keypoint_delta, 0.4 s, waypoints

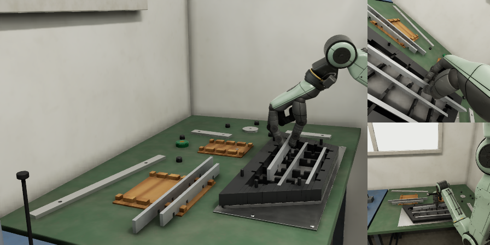R 264 337 1080, 3 100 1, -91 2 42, 3, tips 19 45 148, 30 67 150, 8 67 149, -14 51 67. Base. Camera 417, -1 25 97, 100 4 0

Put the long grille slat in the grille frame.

R498511495497501504504501499t502517494i498490496m500493497r500500500 B500500500
